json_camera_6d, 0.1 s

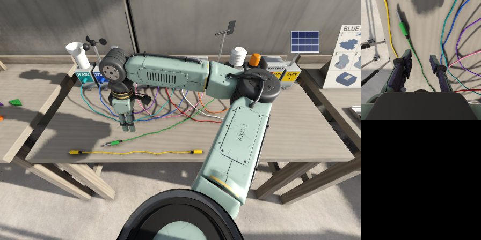R -193 9 619, -9 63 77, 2 -77 63, 44. Base. Head 0 50. Camera 563, 0 -64 -77
{"arm": {"position": [-0.193, 0.009, 0.619], "rotation": [-0.996, -0.070, -0.058, 0.018, -0.774, 0.634], "gripper": 0.044}, "base": [0.000, 0.000, 0.000], "head": [-0.002, 0.880]}

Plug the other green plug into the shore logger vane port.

{"arm": {"position": [-0.233, 0.035, 0.606], "rotation": [-0.985, 0.057, -0.163, -0.148, -0.765, 0.627], "gripper": 0.044}, "base": [0.000, 0.000, 0.000], "head": [-0.001, 0.879]}
